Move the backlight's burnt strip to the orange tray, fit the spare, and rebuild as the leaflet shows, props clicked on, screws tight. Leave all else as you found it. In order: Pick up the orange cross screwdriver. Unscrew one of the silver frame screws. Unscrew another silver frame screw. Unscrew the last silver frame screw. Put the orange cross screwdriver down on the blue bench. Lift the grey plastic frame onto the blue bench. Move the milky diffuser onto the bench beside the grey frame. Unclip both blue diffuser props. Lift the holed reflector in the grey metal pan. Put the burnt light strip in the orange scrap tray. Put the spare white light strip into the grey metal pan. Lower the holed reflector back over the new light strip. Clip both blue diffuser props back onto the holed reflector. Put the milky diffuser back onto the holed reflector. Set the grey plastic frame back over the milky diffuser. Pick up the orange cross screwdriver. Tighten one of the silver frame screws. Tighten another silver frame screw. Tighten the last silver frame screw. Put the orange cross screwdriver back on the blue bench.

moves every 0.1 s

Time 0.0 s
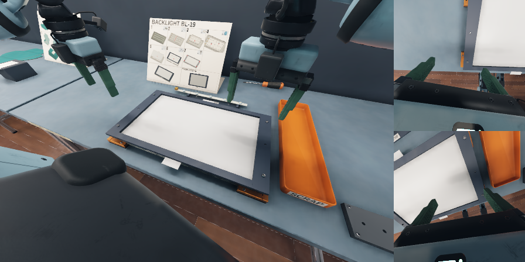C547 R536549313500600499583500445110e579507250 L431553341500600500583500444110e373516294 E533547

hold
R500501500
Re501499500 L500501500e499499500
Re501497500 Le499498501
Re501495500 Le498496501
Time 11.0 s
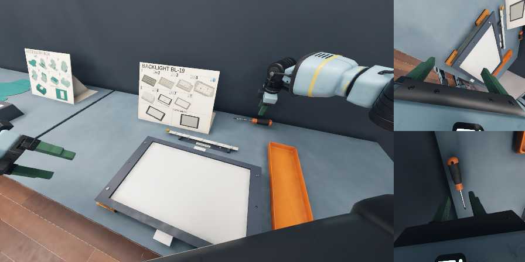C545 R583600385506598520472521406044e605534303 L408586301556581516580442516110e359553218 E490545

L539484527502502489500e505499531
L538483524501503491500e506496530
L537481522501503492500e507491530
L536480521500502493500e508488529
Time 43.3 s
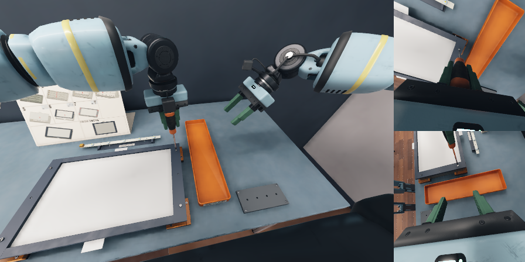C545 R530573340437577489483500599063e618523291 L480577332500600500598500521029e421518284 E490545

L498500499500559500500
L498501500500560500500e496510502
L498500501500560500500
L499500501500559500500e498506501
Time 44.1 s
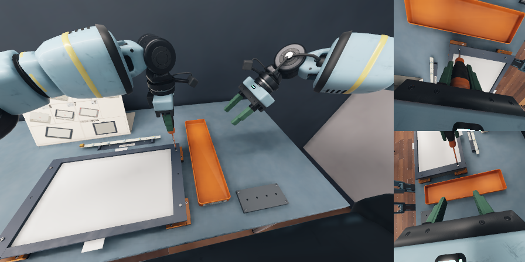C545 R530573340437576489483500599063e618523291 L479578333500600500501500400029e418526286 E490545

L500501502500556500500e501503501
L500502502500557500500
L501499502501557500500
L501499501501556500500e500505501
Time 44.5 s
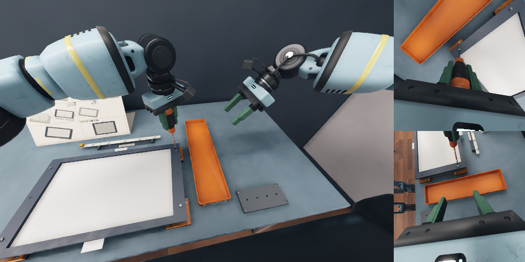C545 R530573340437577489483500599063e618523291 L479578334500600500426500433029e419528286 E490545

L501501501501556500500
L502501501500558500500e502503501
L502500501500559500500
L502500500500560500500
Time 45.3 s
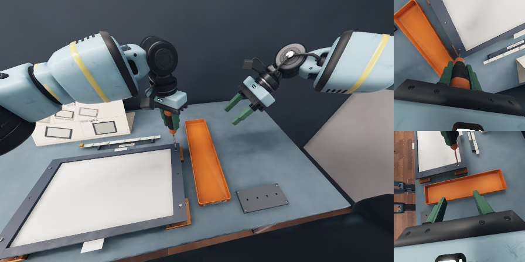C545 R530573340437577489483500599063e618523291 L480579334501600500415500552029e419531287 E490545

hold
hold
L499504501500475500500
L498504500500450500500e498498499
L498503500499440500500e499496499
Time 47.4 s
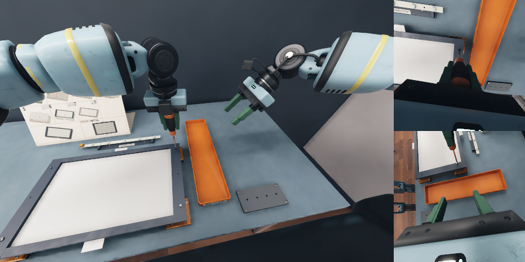C545 R530573340437577489483500599063e618523291 L480579332500600500599500516029e420520285 E490545

L501503502499440500500e505491498
L501503502499440500500
L501503501500439500500e505490498
L500500501500455500500
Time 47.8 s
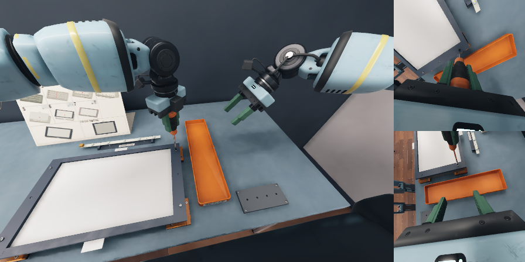C545 R530573340437577489483500599063e618523291 L481579333500600500549500587029e422516284 E490545

L500496500500480500500
L500493500500510500500
L500494499500538500500
L499498499500554500500e495508501
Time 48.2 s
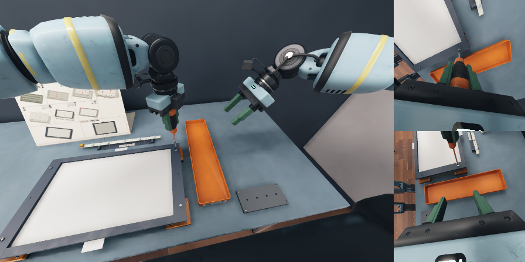C545 R530573340437576489483500599063e618523291 L481577333500600500557500582029e421517284 E490545

L498500498500559500500
L498500499500560500500e495508501
L498500499500559500500
L499501499500559500500e498507502
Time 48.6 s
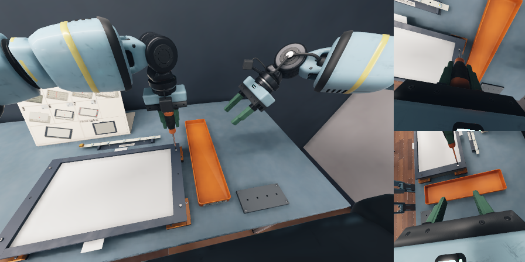C545 R530573340437577489483500599063e618523291 L480577332500600500600500508029e420520284 E490545

L499501500501560500500
L499500501501560500500e497507501
L498501501500559500500
L498500501500558500500e498506501
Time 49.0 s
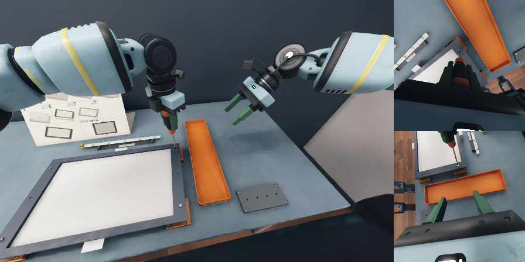C545 R530573340437577489483500599063e618523291 L479577332500600500568500427029e418524285 E490545

L499501501500557500500
L499500502501557500500
L499500502501557500500e499505501
L500500502500557501500
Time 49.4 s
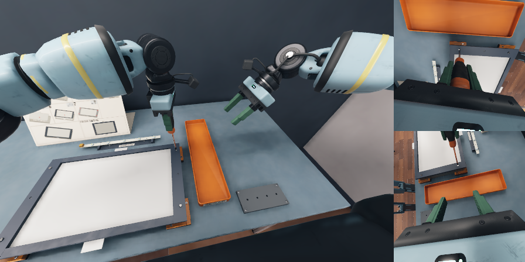C545 R530573340437577489483500599063e618523291 L479578333501600500489500401029e418526286 E490545

L501500501500557501500
L501501501500556500500e499505500
L501501501500557499500
L501500501501557500500e501503501
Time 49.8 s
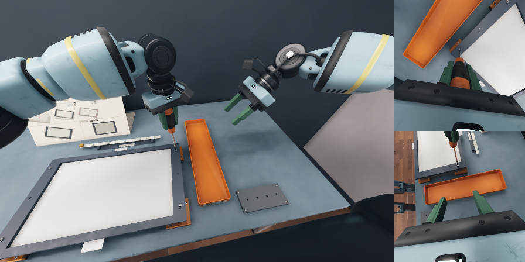C545 R530573340437576489483500599063e618523291 L479578334500600500424500434029e419529286 E490545

L501500501501558500500
L502500501500559500500e502503501
L502501500500559500500
L502501500501552500500
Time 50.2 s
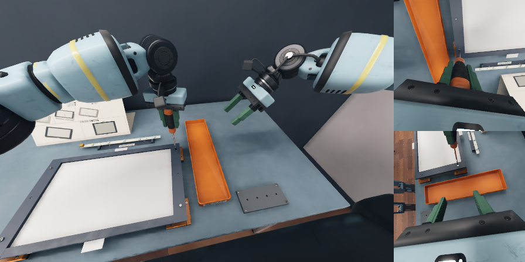C545 R530573340437577489483500599063e618523291 L480578334500600500401500516029e419531287 E490545

L500504500500530500500
L500506500
L500504500500501500500
hold
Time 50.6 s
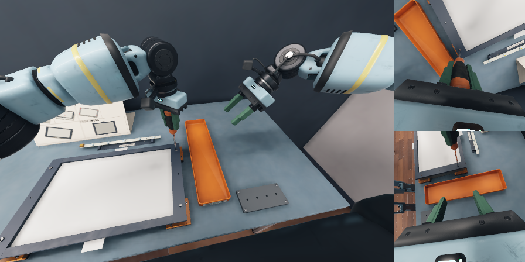C545 R530573340437577489483500599063e618523291 L480579334501600500414501552029e419533287 E490545

hold
L499503500500475500500e499495499
L498503500500450500500
L498503500499441500500
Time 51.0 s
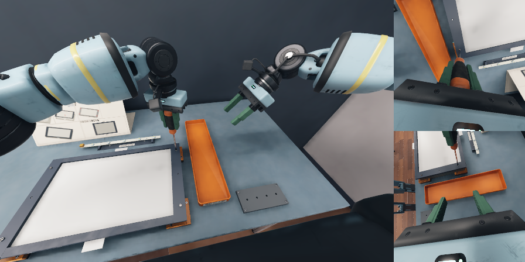C545 R530573340437576489483500599063e618523291 L480580334501600500402501519029e419531287 E490545

L498503500499442500500e500497500
L498503499499443500500
L499503499499442500500
L499503499499442501500e499495498
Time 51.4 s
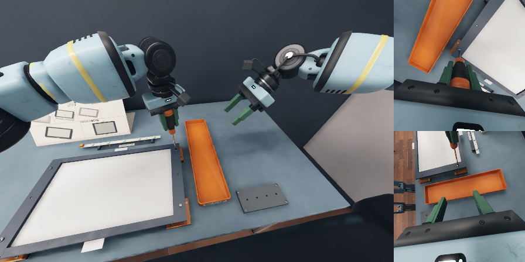C545 R530573340437577489483500599063e618523291 L479579334501600500421501438029e418530287 E490545

L499503498499442500500
L499503498499442500500
L500503498499442500500e500495499
L501503498499443500500
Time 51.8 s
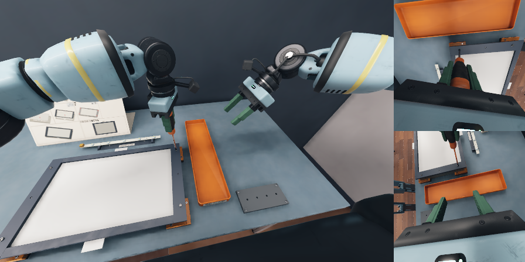C545 R530573340437577489483500599063e618523291 L479579333501600500495500400029e418528286 E490545

L501503498499443500500
L501503499499442500500e501495499
L501503499499442500500
L502503499499442500500e503492499
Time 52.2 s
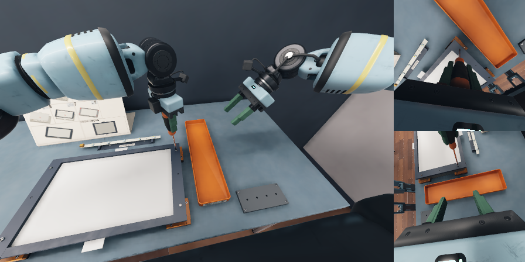C545 R530573340437576489483500599063e618523291 L479579333500600500572500430029e418525286 E490545

L502503499500440500500
L502503500500439500500
L502503500499440500500e502493499
L501503501499440499500
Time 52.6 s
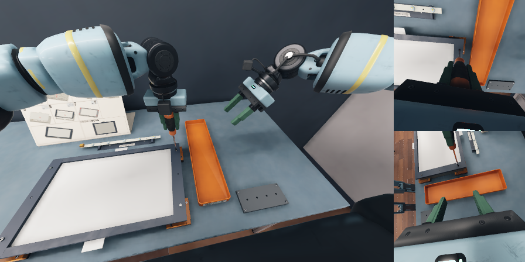C545 R530573340437577489483500599063e618523291 L480579333500600500599500512029e420522285 E490545

L501503501500439500500e504491498
L501503501500439500500
L501503501500440500500e504491498
L501501502500451500500
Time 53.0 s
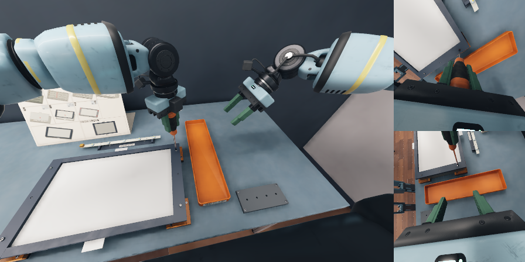C545 R530573340437577489483500599063e618523291 L481579333500600500553500585029e421518284 E490545

L500496501500474500500
L500493500500503500500
L500494499500533500500e498502500
L499498498500552500500e496506501
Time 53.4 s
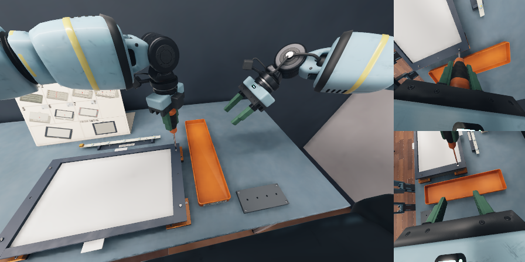C545 R530573340437577489483500599063e618523291 L481577333500600500545500589029e421517284 E490545

L499500499500559500500
L498500499500560500500e495508501
L498501499500559500500
L498500500500559500500
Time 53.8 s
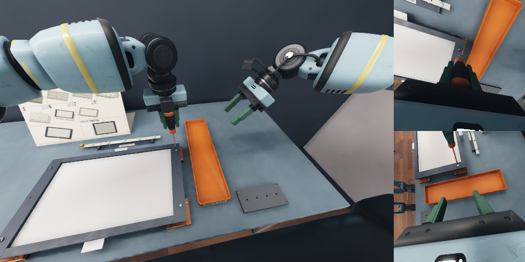C545 R530573340437577489483500599063e618523291 L480577332501600500599499512029e419521284 E490545

L499501500500559501500e498507501
L498500500501559500500
L499500500500558500500e498506501
L498501501500557500500
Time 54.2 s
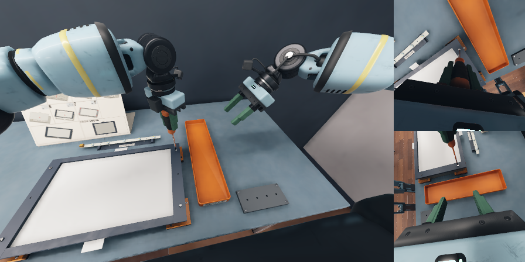C545 R530573340437577489483500599063e618523291 L479577332500600500572500431029e418524285 E490545

L499500502500557500500e499507501
L499499501501556500500
L500501501501556500500e500504501
L500502501500557501500
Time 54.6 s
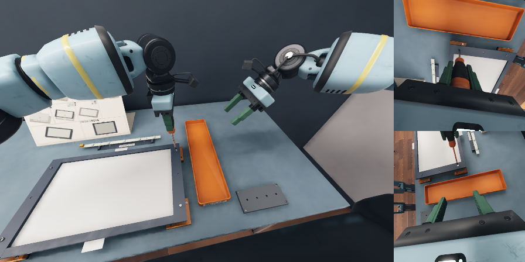C545 R530573340437577489483500599063e618523291 L479578333501600500496500400029e418527286 E490545

L500500502500557501500
L500500502500556500500e501503501
L501500502500557500500
L501500501501557500500
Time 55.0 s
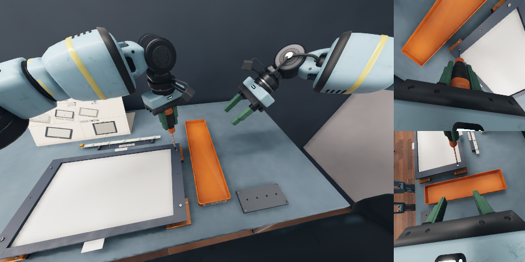C545 R530573340437577489483500599063e618523291 L479578334500600500422500438029e419529287 E490545

L501501501500557500500e501504501
L501501501500557500500
L502500500500557500500
L502500499500557500500e501503501
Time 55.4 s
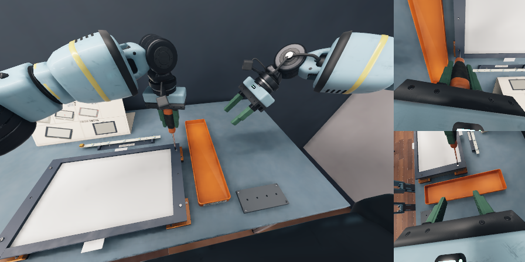C545 R530573340437577489483500599063e618523291 L480578334500600500402500519029e419532287 E490545

L502502500500540500500
L501506500500516499500
L500505500
hold
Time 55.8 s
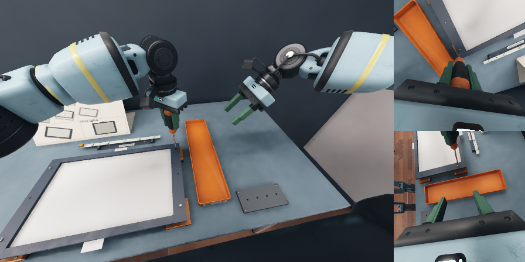C545 R530573340437577489483500599063e618523291 L480579334501600500415501552029e419532287 E490545

hold
L499504500500475501500
L498504500499450501500e498497498
L498503500499441500500e499496499
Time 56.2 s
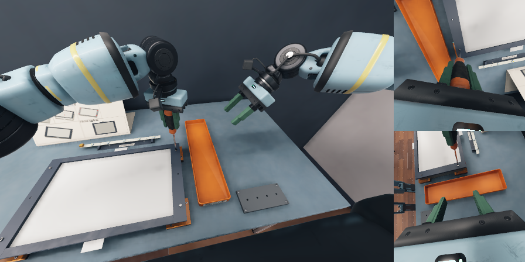C545 R530573340437576489483500599063e618523291 L480579334500600500405500530029e419532287 E490545

L498503500499442500500
L498503499499442500500
L498503499499442500500e498497499
L499503499499442500500
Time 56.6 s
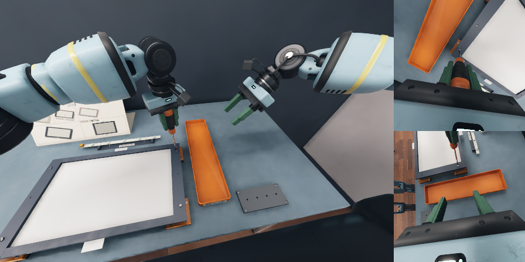C545 R530573340437577489483500599063e618523291 L479579334501600500421501438029e418530287 E490545

L499503498499442500500e499495499
L500503498499443500500
L500503498499442500500e500495499
L500503498499442500500
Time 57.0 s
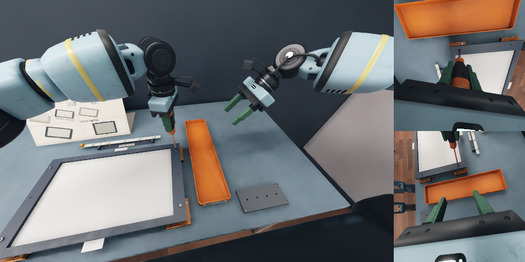C545 R530573340437577489483500599063e618523291 L479579333500600500495500400029e418528286 E490545

L501503498499442500500
L501503499499442500500e501495499
L501503499499443500500
L501503499499442500500e502493499
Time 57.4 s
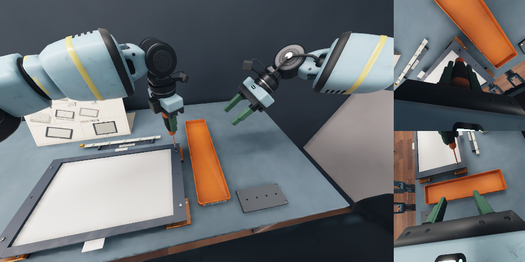C545 R530573340437577489483500599063e618523291 L479579333500600500564500423029e418526286 E490545

L502503500500440500500
L502503500500440500500
L502503500500440500500e502493499
L501503501500440499500
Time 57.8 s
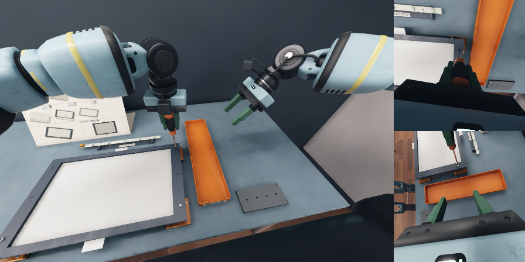C545 R530573340437577489483500599063e618523291 L480579332500600500599500512029e419523285 E490545

L501503501499439499500e503493500
L501503502499439500500
L501503502500440500500e505490498
L501501501500451500500
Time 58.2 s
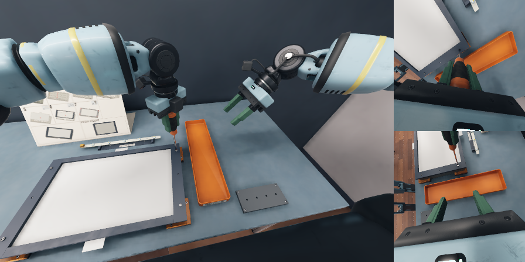C545 R530574340437577489483500599063e618523291 L481579333500600500553500585029e421519285 E490545

L500497501500474500500
L500494500500504500500
L500494499500534500500
L499497498500552500500e498504501
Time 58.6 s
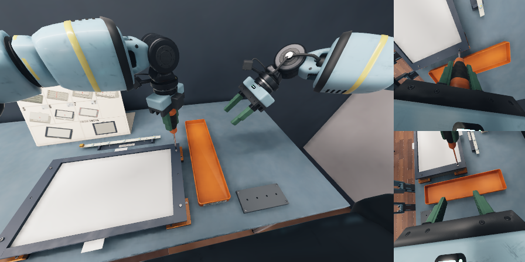C545 R530573340437577489483500599063e618523291 L481577333500600500554500584029e421519284 E490545

L498499499500558500500
L498500499500559500500
L499501499500560500500e497508502
L499501500500560500500
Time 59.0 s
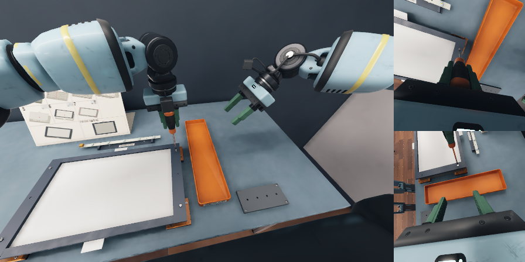C545 R530573340437577489483500599063e618523291 L480577332500600500599500512029e419522285 E490545

L498500500500559500500
L498501500500559500500e498506501
L498500501501558500500
L499500501501557500500
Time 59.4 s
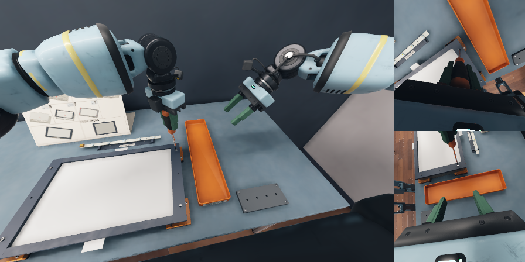C545 R530573340437576489483500599063e618523291 L479578333500600500572500430029e418525286 E490545

L499501501500556500500e499506501
L499500501500556500500
L499500501500557500500
L500501502501557500500e501506502
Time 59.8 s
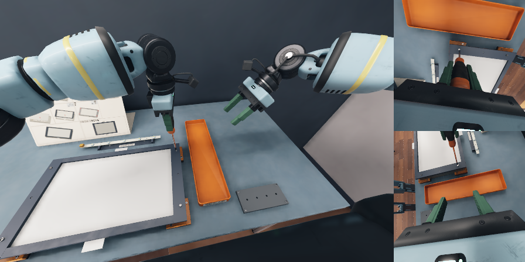C545 R530573340437577489483500599063e618523291 L479578333500600500495500400029e418529286 E490545

L500500502501557500500
L500500501501556500500e501501501
L501500501500557500500
L501500501500557500500
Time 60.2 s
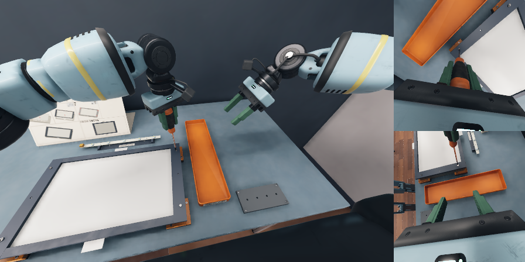C545 R530573340437577489483500599063e618523291 L479578334500600500421500438029e418530287 E490545

L502501501501556500500e501504501
L502500501501556500500
L502500501501558500500
L501501500500557500500e501504501
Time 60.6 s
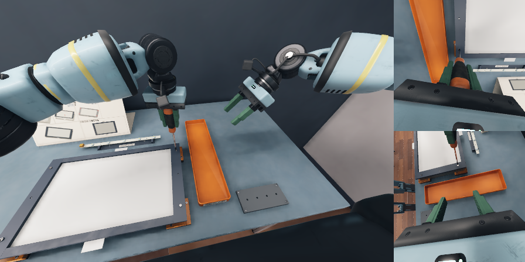C545 R530573340437577489483500599063e618523291 L480578334500600500402500519029e419532287 E490545

L501503500500539500500
L501505500500516500500
L500505499
L499504500
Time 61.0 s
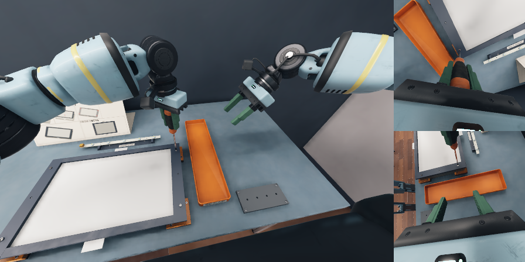C545 R530573340437577489483500599063e618523291 L480579334501600500414501552029e419533287 E490545

hold
hold
L499504500500476501500
L499504500500452501500e499497499
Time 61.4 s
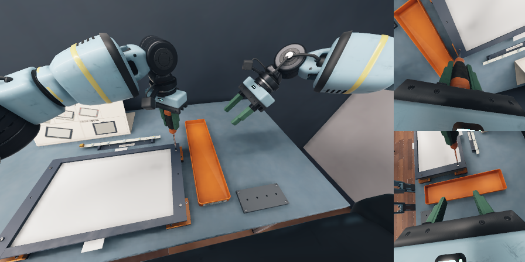C545 R530573340437577489483500599063e618523291 L480579334501600500408500540029e419533287 E490545

L498503500499443500500e499495499
L498503500499441500500
L498503499499441500500
L499503499499442500500e497497498
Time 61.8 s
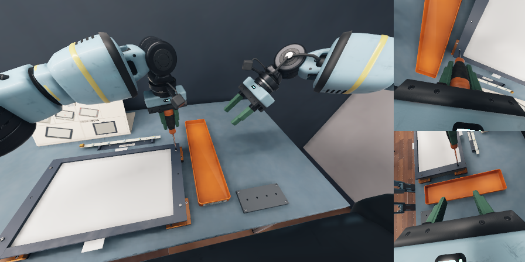C545 R530573340437577489483500599063e618523291 L480579334500600500410501457029e419532287 E490545

L499503499499442500500
L499503498499442500500
L500503498499441500500e499496499
L500503498499441500500
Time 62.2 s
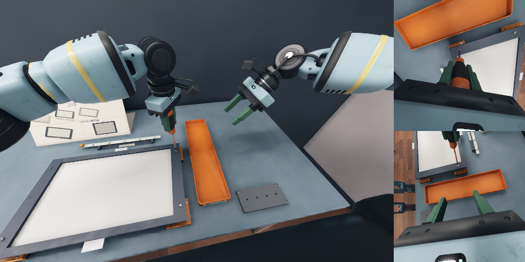C545 R530573340437577489483500599063e618523291 L479579333500600500474500403029e418529286 E490545

L501503498499441500500
L501503498500442500500e500495499
L501503499499442500500
L501503499499441499500e500495499
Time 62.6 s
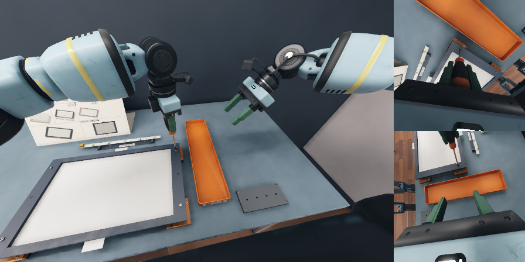C545 R530573340437576489483500599063e618523291 L479579333500600500557500418029e418527286 E490545

L501503499500441499500
L502503499500441500500e501495499
L502503500499442500500
L502503501499442499500e504493500
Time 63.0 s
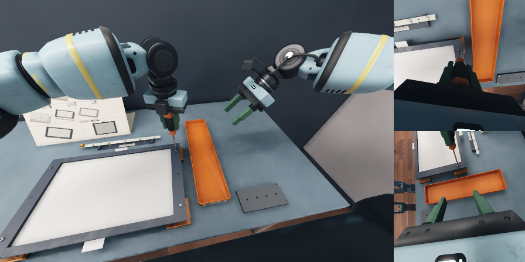C545 R530573340437577489483500599063e618523291 L480579332500600500598500480029e419525286 E490545

L502503501500442499500
L502503501500441500500
L501503501500442500500e502493499
L501503501500442500500
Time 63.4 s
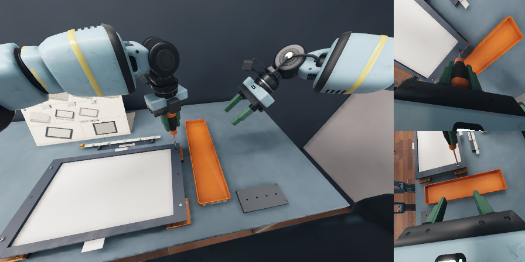C545 R530573340437577489483500599063e618523291 L481579333500600500579500561029e420522285 E490545

L500503502500442500500e503492498
L500503502500441499500
L499503502500441500500e504491498
L499503502499446500500
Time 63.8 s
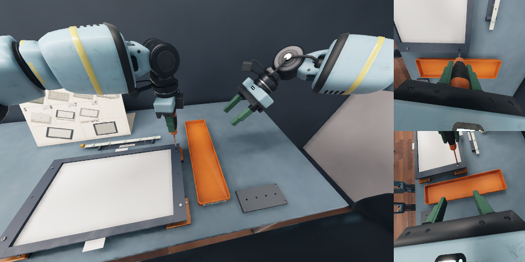C545 R530574340437576489483500599063e618524291 L481580334500600500505500600029e422519285 E490545

L500503501500466500500
L500503500500487500500
hold
hold
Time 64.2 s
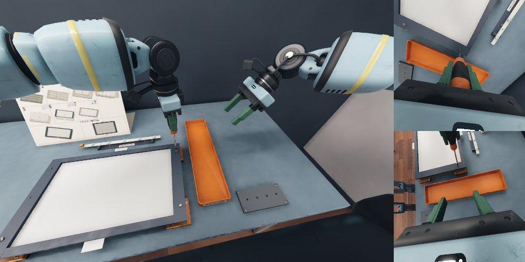C545 R530573340437577489483500599063e618523291 L481579334500600500464500593029e422516284 E490545

L500499500
L499494500500503500500
L497488498500521500500
L492487494500540500500e491496496
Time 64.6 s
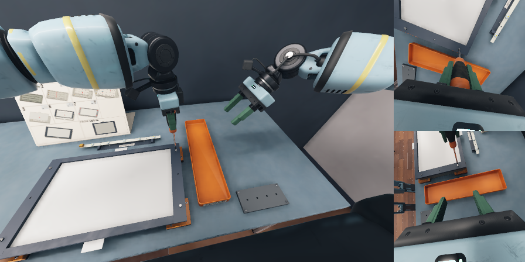C545 R530573340437576489483500599063e618523291 L480576333500600500477500597029e421516283 E490545

L482492488500548500500
L473497482500549500500
L466500478500550500500
L464500476500550500500e460505483
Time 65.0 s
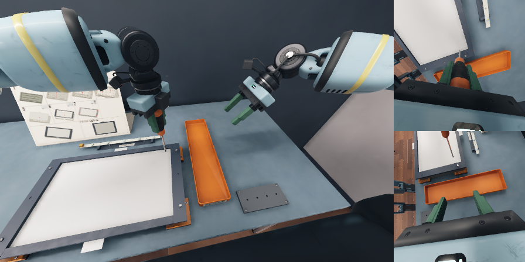C545 R530573340437576489483500599063e618523291 L470574326500600500548499588029e408517279 E490545

L463500474500550500500e460506480
L463500474500550501500e461506477
L462502474499550501500e463511477
L463499475500549501500e465511475
